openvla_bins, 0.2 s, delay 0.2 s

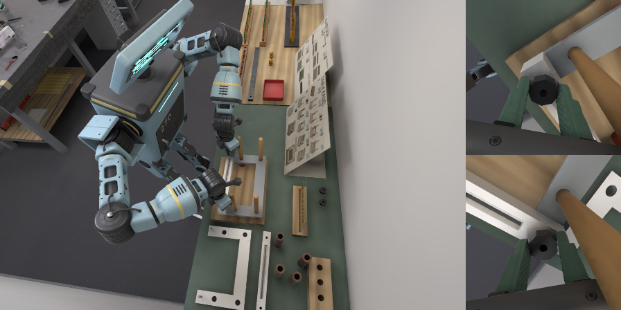R -46 198 993, 10 52 85, 60 65 -47, 30. L -14 -15 1120, 9 52 85, 61 65 -46, 31. Base. Camera 1084, -9 -52 -85

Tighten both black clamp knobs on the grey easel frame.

128 128 128 130 140 148 0 128 128 128 130 140 147 0 128 128 128
